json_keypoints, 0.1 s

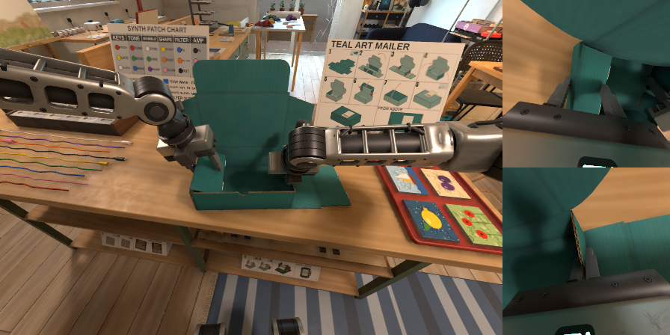R 477 -118 18, 52 -2 -86, -4 -100 0, 2. L 465 93 64, 21 -23 -95, -8 -97 22, 55. Base. Head -3 45. Camera 119 -4 401, 71 -4 -70, -5 -100 0
{"right": {"points": [415.1, -115.7, 121.0, 477.5, -107.3, 18.3, 476.6, -129.4, 18.3]}, "left": {"points": [440.2, 120.6, 178.3, 462.0, 56.4, 72.4, 468.1, 129.5, 56.0]}, "base": [0.0, 0.0, 0.000], "head": [-0.053, 0.784]}

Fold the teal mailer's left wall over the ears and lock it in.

{"right": {"points": [413.6, -115.7, 109.2, 475.8, -107.9, 6.4, 475.1, -127.9, 6.4]}, "left": {"points": [432.6, 105.9, 166.6, 468.8, 54.0, 58.0, 474.4, 128.5, 50.2]}, "base": [0.0, -0.1, -0.001]}
